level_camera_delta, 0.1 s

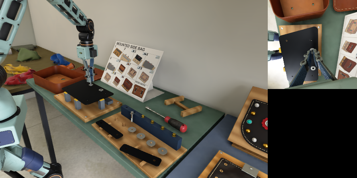R -238 365 935, 1 100 -1, 52 0 85, 9. Base. Camera 477, 1 41 91, 100 -2 0

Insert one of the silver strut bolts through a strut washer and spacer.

R500505500500500500491 B500500500
